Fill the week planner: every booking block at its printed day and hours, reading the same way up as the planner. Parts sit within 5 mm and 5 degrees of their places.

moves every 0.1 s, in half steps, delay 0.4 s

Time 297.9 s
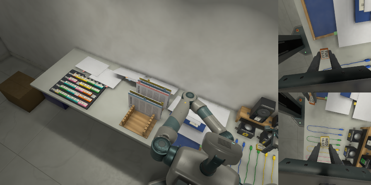C550 R697774371500600500550501587037e743721302 L629814376500600500557500582035e587753449

R378498566500504502500 L409448596
R378498566500504500500e434466630 L411448597e338468520
R378498566502504500500e424466625 L411448597501498502500e337470508
R378498566502504500500e418470619 L411448597
R380498566502504500500e413476614 L412448595502496500500
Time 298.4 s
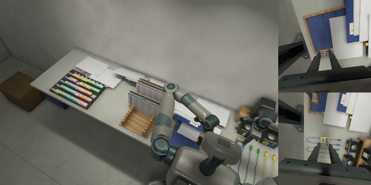C550 R669774386500600500552500585037e733710336 L608802399500600500554500584035e549744462

R380498564502504500500e408482609 L412448595
R380498564501504502500e404484601 L413448597
R380498564501504502500 L413446597500498502500e367478464
R382498565502504500500 L413446595501496502500e377468458
R382498565502504500500 L413448595e383476456
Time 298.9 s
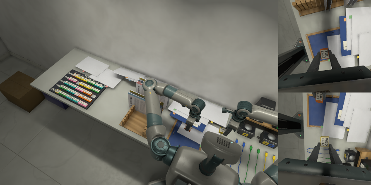C550 R643774401500600499555500584037e714703361 L589791420500600500553500585035e514739461

R382498565502504500500 L413450595502496500500
R382498565501504502500 L411456597
R383500563501504502500 L411462599
R392500559502504500500e391506555 L410472601502498500500
R404498552502504500500e400504544 L410482601501496502500
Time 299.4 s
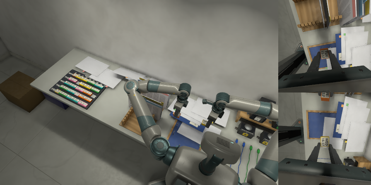C550 R617773415500600499558500582037e691700380 L570780441500600500551500586035e488734452

R426498541e420504531 L414490594
R448498526 L425494584
R472498513 L442498566502498500500
R488498505 L461498546
L477498527
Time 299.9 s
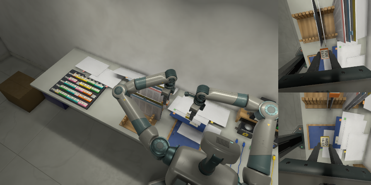C550 R593774428500600499560501580037e668701391 L550774463500600499549501587035e473737444

hold
hold
L500498498
hold
hold
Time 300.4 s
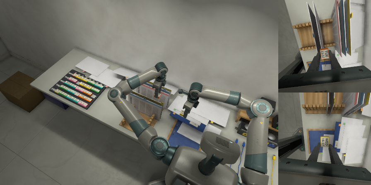C550 R588774431500600500560500580037e664702392 L540774475500600499548501588035e469738441

hold
hold
R501496496 L505496495
R501496494 L506496493
hold
R503498497
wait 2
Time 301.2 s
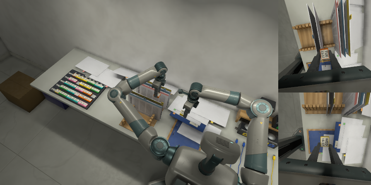C550 R588774431500600500560500580037e664702392 L540774475500600500548500588035e469738441

hold
B500501500
B500503500
B500507500
B499513500
B499518500
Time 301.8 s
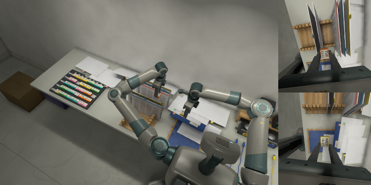C550 R588773431500600500560500580037e664702392 L540774475500600500548500588035e469738441

B499522501
B499526501
R501498496 B498531500
B498535500
B498539501
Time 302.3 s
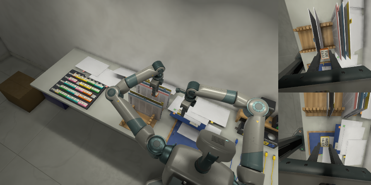C550 R581773434500600500560500580037e657702396 L533774478500600500548500588035e462738444

B498542501
B497546501
L500498498 B497549501
B497553501
B498556501
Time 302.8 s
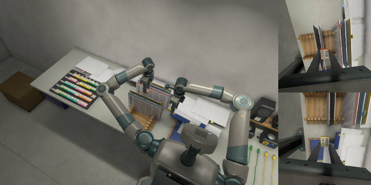C550 R563773443500600500560500580037e639702405 L515774487500600500548500588035e444738453

B497558501
B497560501
B497562501
B497563501
B496565501
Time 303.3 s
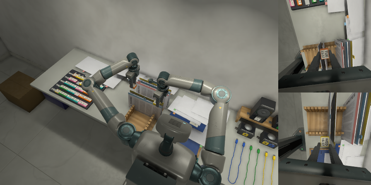C550 R539773454500600500560500580037e618702415 L491774498500600500548500588035e423738463

B496566501
B497567501
B497567501
B496566501
B496566501
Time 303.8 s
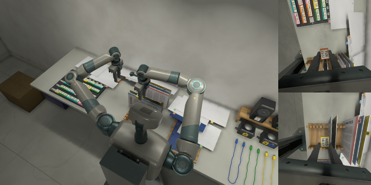C550 R504773471500600500559500580037e580702433 L455774514500600500547500588035e385738480

B497565501
B497564501
B496563501
B497561501
B497559501
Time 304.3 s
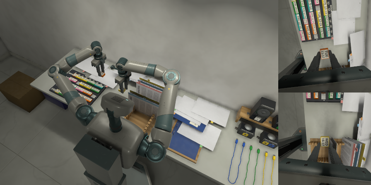C550 R470773486500600500559500581037e547702449 L421774530500600500547500588035e351738495

B497557501
B497554501
B497551501
B497548501
B498544501
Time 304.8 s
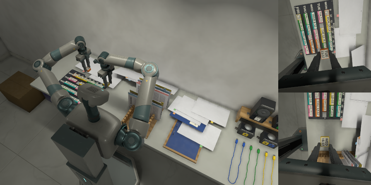C550 R440774501500600500559500581037e517702464 L391774544500600500547500588035e321738509

B498540501
B498536501
B498533500
B499529500
B499524500
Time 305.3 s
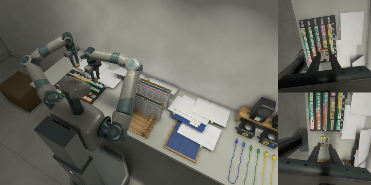C550 R418773511500600500558500581037e497702473 L369774554500600500546500589035e301738518

B499519501
B499514501
B499510500
B500505500
hold
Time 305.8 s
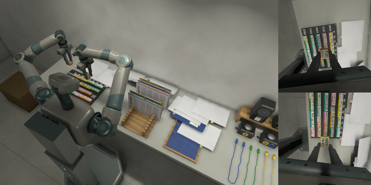C550 R402774518500600500558500581037e480702481 L353774561500600500546500589035e283738526

hold
hold
hold
hold
R501508496 L501508496
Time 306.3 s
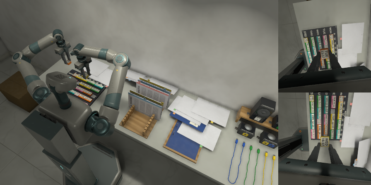C550 R400773519500600500558500581037e477702482 L351774562500600500546500589035e281738527

R505522495 L505520495
R510546494 L509544496
R512568495 L512568495
R514596493500502500500e514554518 L514596495
R517616492e516560519 L516616494
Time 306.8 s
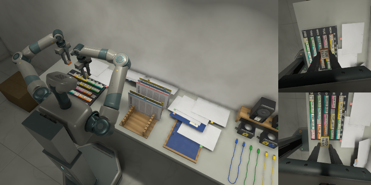C550 R400775519500600500558500581037e477702483 L351775562500600500546500589035e280739527

R519628490e513568520 L518628492
R519632490e513574520 L518632492500502498500
R519634490e514578518 L518632492
R519630490e508576517 L518628492
R515616491500502500500 L514616493
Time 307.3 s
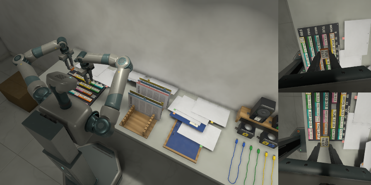C550 R403796518500600500559501581037e481713486 L354796561500600499546501589035e279745526

R512598493 L512598493
R508572494 L507570496
R503550495 L503548495
R501532496502500500500 L503532497
R501522496 L500522498
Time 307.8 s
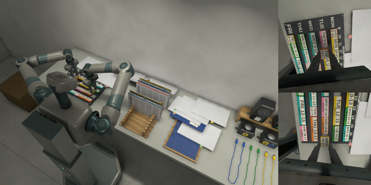C550 R407822517500600499560501580037e483728489 L357823561500600499547501588035e280753526

R500514498 L500512498
hold
R500500498
hold
hold
